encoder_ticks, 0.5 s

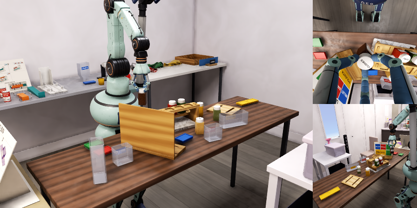R joints 3 -13 139 -1 46 -64, 257 -19 1046, 1 -2 -100, 47 88 -1, 34, tips 0 -24 146, 22 13 146, -22 13 146. Torso joints 282. Base. Camera 1535 -922 1470, -75 59 -31, 62 78 -2
2083,1895,3628,2037,2575,1317,34,0,-24,146,22,13,146,-22,13,146,282,0,0,2048

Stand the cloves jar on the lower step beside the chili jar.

1855,2015,3579,2008,2509,1168,19,0,-10,140,4,3,137,-3,2,136,282,0,0,2048
